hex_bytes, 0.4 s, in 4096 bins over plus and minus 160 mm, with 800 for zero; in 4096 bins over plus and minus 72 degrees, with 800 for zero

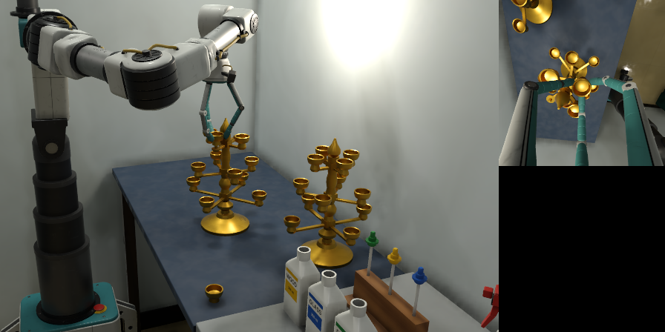R -77 434 1375, 0 100 0, -100 0 -1, 32, tips 0 -23 199, 20 11 199, -19 11 199. Base. Camera 719, 1 35 94, 100 -2 0

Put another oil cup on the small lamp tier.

8027F8847800800800CB780077381A89F85A82A75E85E82A800800800
